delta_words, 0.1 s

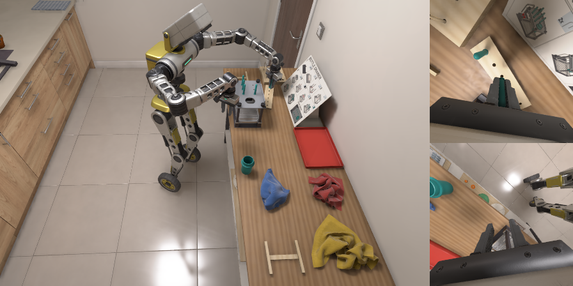R 95 1010 1099, 0 100 0, -83 0 55, 33. L 425 1155 1529, 0 100 0, 55 0 -84, 11. Base. Camera 1238, 2 76 65, 100 -3 0

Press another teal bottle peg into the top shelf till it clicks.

R right 0 L left 8 up 36 near 42 tipaway 0 close 11 B500500500
